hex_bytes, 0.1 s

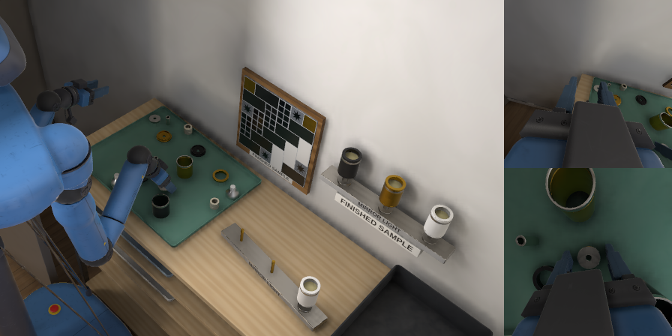R -186 1551 1356, 29 90 32, 73 0 -68, 64. L -428 1340 1598, 55 32 77, 81 0 -58, 42. Base. Camera 1573, 5 73 68, 100 -8 0

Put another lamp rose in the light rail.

800800800800800800AE08008008008008008008E9800800800
